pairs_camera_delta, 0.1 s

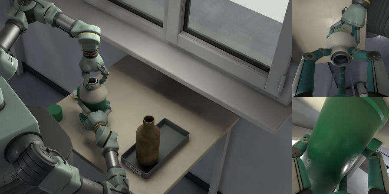R -242 46 1994, -39 -50 77, -92 26 -29, 102, tips 0 -83 143, 30 37 148, -31 34 146. L -216 -58 1902, -2 72 69, -34 64 -68, 50, tips 0 33 146, 25 -21 146, -33 -11 146. Base. Camera 1509, 3 -72 -69

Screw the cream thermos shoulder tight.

R: position x=-1 y=+3 z=+1 rotation rx=-0.1 ry=-0.7 rz=+0.1 grip=-15 thumb thumb_x=-3 thumb_y=+54 thumb_z=+5 index index_x=-1 index_y=-44 index_z=-6 middle middle_x=+21 middle_y=-46 middle_z=-16 | L: position x=-1 y=-1 z=+1 rotation rx=-0.2 ry=+0.4 rz=+0.5 grip=+3 thumb thumb_x=+0 thumb_y=+2 thumb_z=+0 index index_x=+3 index_y=-2 index_z=+0 middle middle_x=-1 middle_y=-2 middle_z=+0 | base forward=+0 left=+0 turn_left=+0.0
